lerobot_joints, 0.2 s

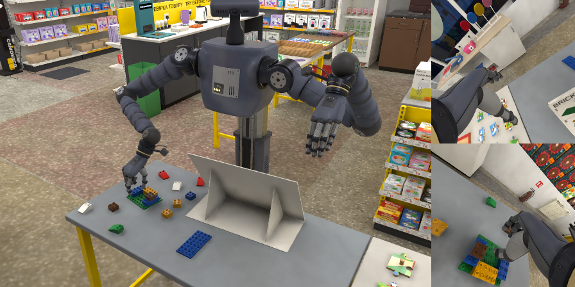R joints 41 52 -80 117 12 -73 85, 456 -211 82, 0 -3 -100, 99 -16 1, 31, tips 15 15 124, 15 78 126, 6 43 74, -10 40 64, -21 40 59. L joints -3 67 48 119 78 -103 12, 381 477 443, 0 0 -100, -100 0 0, 96, tips 15 12 123, 21 -106 124, 4 -106 125, -13 -107 122, -28 -104 102. Torso joints 777. Base. Camera 1286 760 907, -73 -51 -45, -56 83 -2
{"right_j1.pos": 41.2, "right_j2.pos": 52.0, "right_j3.pos": -80.1, "right_j4.pos": 116.7, "right_j5.pos": 11.7, "right_j6.pos": -72.9, "right_j7.pos": 85.4, "right_grip.pos": 32, "right_thumb_x.pos": 15.3, "right_thumb_y.pos": 14.7, "right_thumb_z.pos": 123.8, "right_index_x.pos": 15.0, "right_index_y.pos": 77.9, "right_index_z.pos": 125.7, "right_middle_x.pos": 6.2, "right_middle_y.pos": 43.4, "right_middle_z.pos": 73.9, "right_ring_x.pos": -9.8, "right_ring_y.pos": 39.6, "right_ring_z.pos": 64.4, "right_little_x.pos": -21.4, "right_little_y.pos": 39.5, "right_little_z.pos": 58.6, "left_j1.pos": -2.8, "left_j2.pos": 67.3, "left_j3.pos": 48.1, "left_j4.pos": 119.3, "left_j5.pos": 77.6, "left_j6.pos": -103.4, "left_j7.pos": 12.0, "left_grip.pos": 100, "left_thumb_x.pos": 15.0, "left_thumb_y.pos": 12.0, "left_thumb_z.pos": 123.1, "left_index_x.pos": 21.1, "left_index_y.pos": -105.7, "left_index_z.pos": 124.2, "left_middle_x.pos": 4.0, "left_middle_y.pos": -106.2, "left_middle_z.pos": 125.3, "left_ring_x.pos": -12.6, "left_ring_y.pos": -106.9, "left_ring_z.pos": 121.5, "left_little_x.pos": -28.2, "left_little_y.pos": -104.4, "left_little_z.pos": 102.2, "t1.pos": 777.4, "forward.pos": 0.0, "left.pos": 0.0, "turn_left.pos": 0.0}

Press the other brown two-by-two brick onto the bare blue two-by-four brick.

{"right_j1.pos": 43.4, "right_j2.pos": 54.4, "right_j3.pos": -79.0, "right_j4.pos": 109.9, "right_j5.pos": 16.3, "right_j6.pos": -63.8, "right_j7.pos": 81.0, "right_grip.pos": 32, "right_thumb_x.pos": 15.3, "right_thumb_y.pos": 14.8, "right_thumb_z.pos": 123.8, "right_index_x.pos": 15.7, "right_index_y.pos": 77.9, "right_index_z.pos": 125.7, "right_middle_x.pos": 6.1, "right_middle_y.pos": 43.5, "right_middle_z.pos": 74.0, "right_ring_x.pos": -9.8, "right_ring_y.pos": 39.5, "right_ring_z.pos": 65.7, "right_little_x.pos": -21.4, "right_little_y.pos": 39.7, "right_little_z.pos": 59.1, "left_j1.pos": -2.8, "left_j2.pos": 67.3, "left_j3.pos": 48.2, "left_j4.pos": 119.3, "left_j5.pos": 77.6, "left_j6.pos": -103.5, "left_j7.pos": 12.0, "left_grip.pos": 100, "left_thumb_x.pos": 15.0, "left_thumb_y.pos": 12.0, "left_thumb_z.pos": 123.1, "left_index_x.pos": 21.1, "left_index_y.pos": -105.7, "left_index_z.pos": 124.2, "left_middle_x.pos": 4.0, "left_middle_y.pos": -106.2, "left_middle_z.pos": 125.3, "left_ring_x.pos": -12.6, "left_ring_y.pos": -106.9, "left_ring_z.pos": 121.5, "left_little_x.pos": -28.2, "left_little_y.pos": -104.4, "left_little_z.pos": 102.2, "t1.pos": 777.1, "forward.pos": 0.1, "left.pos": 0.0, "turn_left.pos": 0.0}
